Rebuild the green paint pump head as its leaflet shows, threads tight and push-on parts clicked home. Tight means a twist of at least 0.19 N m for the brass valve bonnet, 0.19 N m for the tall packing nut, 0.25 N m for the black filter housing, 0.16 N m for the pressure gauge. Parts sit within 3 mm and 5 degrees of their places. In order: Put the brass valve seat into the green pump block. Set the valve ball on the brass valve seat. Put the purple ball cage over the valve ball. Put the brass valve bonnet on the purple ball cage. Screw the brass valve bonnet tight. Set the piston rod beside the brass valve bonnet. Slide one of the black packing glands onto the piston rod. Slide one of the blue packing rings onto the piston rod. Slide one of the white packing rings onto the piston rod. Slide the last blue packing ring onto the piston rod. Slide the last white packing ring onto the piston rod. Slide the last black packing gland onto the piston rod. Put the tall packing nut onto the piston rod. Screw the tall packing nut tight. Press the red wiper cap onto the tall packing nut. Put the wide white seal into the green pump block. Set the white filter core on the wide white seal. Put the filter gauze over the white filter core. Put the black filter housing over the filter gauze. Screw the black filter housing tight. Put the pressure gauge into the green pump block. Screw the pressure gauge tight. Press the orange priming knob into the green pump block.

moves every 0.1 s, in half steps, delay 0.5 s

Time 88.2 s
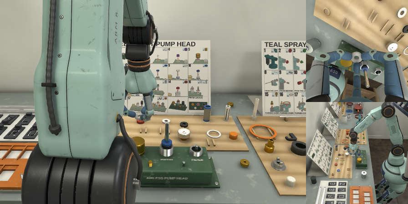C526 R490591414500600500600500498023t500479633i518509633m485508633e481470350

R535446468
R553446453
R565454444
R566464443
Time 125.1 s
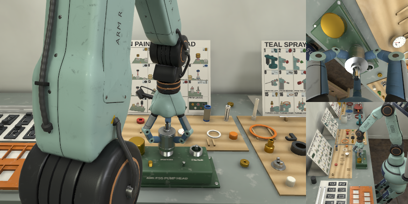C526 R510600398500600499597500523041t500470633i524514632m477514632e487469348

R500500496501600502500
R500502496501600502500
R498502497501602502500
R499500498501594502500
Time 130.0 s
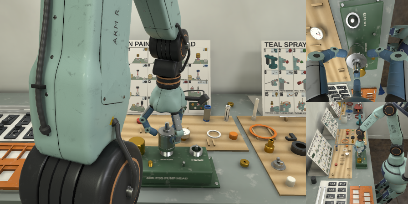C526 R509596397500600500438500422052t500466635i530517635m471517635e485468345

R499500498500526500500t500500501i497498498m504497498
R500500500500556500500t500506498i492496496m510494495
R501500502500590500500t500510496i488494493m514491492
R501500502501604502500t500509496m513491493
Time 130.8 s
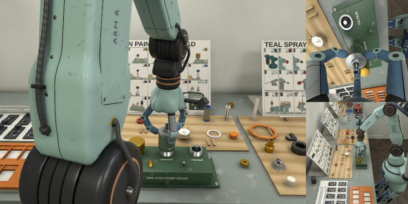C526 R509596397500600500419500442044t500468634i524513632m474516633e485468345

R503498501500608500500
R503498498501606502500
R503498498503608501500
R503498498500608500500
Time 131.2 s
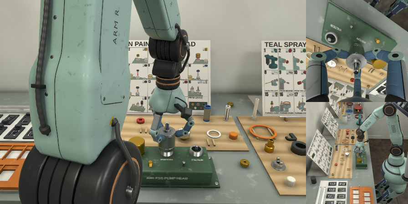C526 R509597397500600500402500518041t500470633i524513631m475516632e485468345

R503498498500608500500
R502498496501606502500i487495494
R502498496501606502500
R502498496501608502500
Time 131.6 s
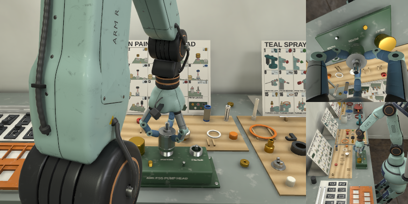C526 R509597397500600500454500589041t500471633i524513631m476517632e485468345

R502498496500608500500
R501498495500606500500
R500498496501606502500
R500498496501608502500
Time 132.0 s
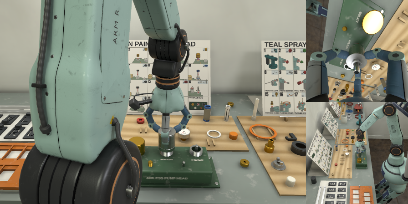C526 R509597398500600500523500597041t500471634i524513631m476516632e485468345

R500498496501608502500
R500498496500608500500
R500498496500606500500
R498498497501606502500
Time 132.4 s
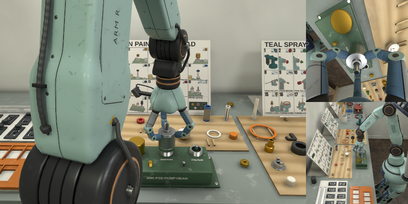C526 R509597398500600500591500542041t500470634i524513632m476516632e485468345

R498498497501608502500
R499498498500608500500
R499498498500606500500
R497498499501608502500
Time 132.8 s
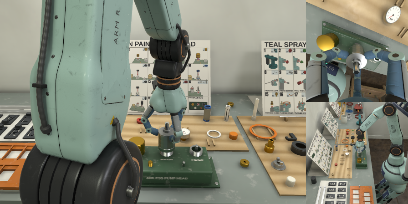C526 R510597398500600500593500463041t500470634i524513632m476516632e485468345

R497498499501600502500
R500498500500562500500
Ri488497494m510491494
hold
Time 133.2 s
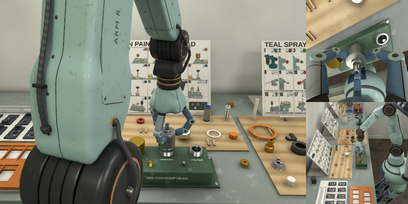C526 R510597397500600500537500407041t500470634i524512631m476515632e485468345

hold
R498498501502496499500t500504498i494498497m506496497
R498498501502494499500t500499500i500499500m501500500
R500498500500488500500t500498500i502500500m499501500
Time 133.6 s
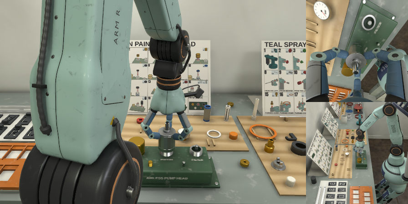C526 R509597397500600500480500402041t500470634i524512631m476515632e486468345

R500500500500476500500t500496501i504501501m497502502
R500500500500444500500t500495502i505502503m496503504
R500500500499410498500t500497502i505503504m496503504
R500500500499396498500t500499501m498501502
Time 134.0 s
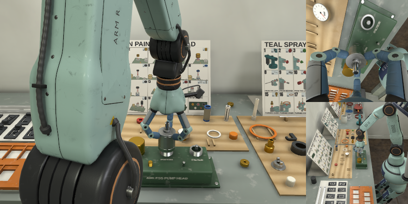C526 R509597397500600500482500402042t500469634i524513631m475515632e485468345

R500500500500394500500t500501500
R500500500500392500500i500501500m500499499
R500500500499392498500
R500500500499392498500
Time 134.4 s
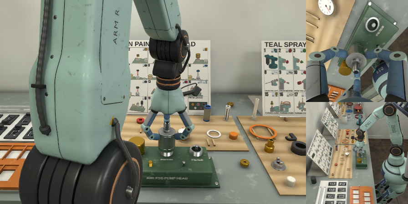C526 R509597397500600500504500400049t500466635i527515633m472517634e485468345

R500500500498392501500
R500500500498392501500
R500500500500392500500
R500500500500392500500
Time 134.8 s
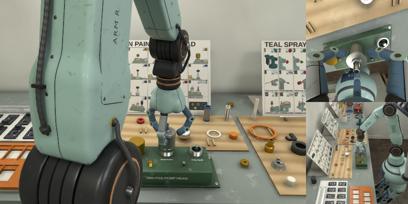C526 R509597397500600500581500442053t500465636i530517636m470517636e485468345

R500500500499392498500
R500500500499394498500
R500500500500394500500
R500500500500392500500
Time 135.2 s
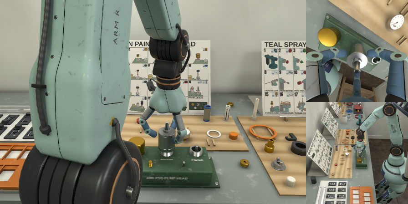C526 R509597397500600500600500510053t500465636i530517636m470517635e485468345

R500500500500392500500
R500500500499392498500
R500500500499394498500
R500500500499390498500
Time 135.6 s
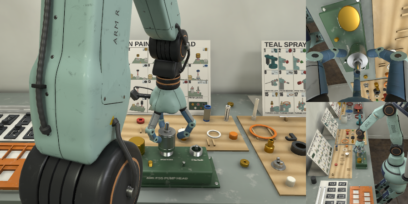C526 R509597397500600500561500579053t500465636i530517636m470517635e485468345

R500500500500392500500
R500500500500392500500
R500500500499394498500
R500500500499392498500
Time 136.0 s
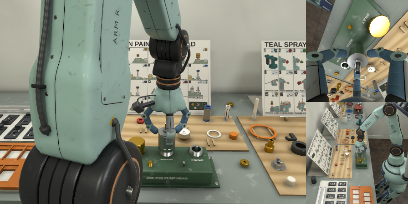C526 R509597397500600500485500599053t500465636i530517636m470517635e485468345

R500500500499392498500
R500500500499394498500
R500500500500394500500
R500500500500392500500
